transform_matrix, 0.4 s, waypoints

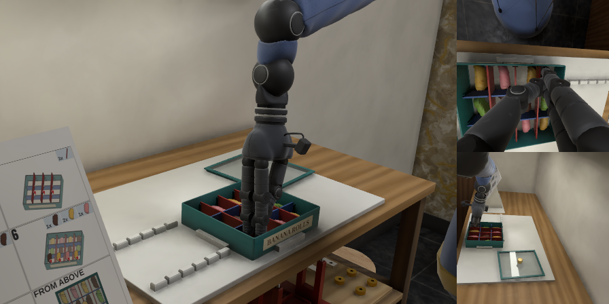R 553 -30 64, -17 18 -97, 3 98 17, 0, tips 0 22 173, 15 27 192, -15 28 192. Base. Camera -30 718 533, 63 -69 -34, -72 -69 5
matrix: -0.985 0.030 -0.169 0.553 0.000 0.984 0.175 -0.030 0.172 0.173 -0.970 0.064; gripper: 0.000; thumb: 0.000 0.022 0.173; index: 0.015 0.027 0.192; middle: -0.015 0.028 0.192
base: 0.000 0.000 0.000

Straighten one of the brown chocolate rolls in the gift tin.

matrix: -0.986 0.030 -0.165 0.553 0.001 0.984 0.176 -0.029 0.168 0.173 -0.970 0.059; thumb: 0.000 0.046 0.156; index: 0.015 0.015 0.190; middle: -0.015 0.013 0.190
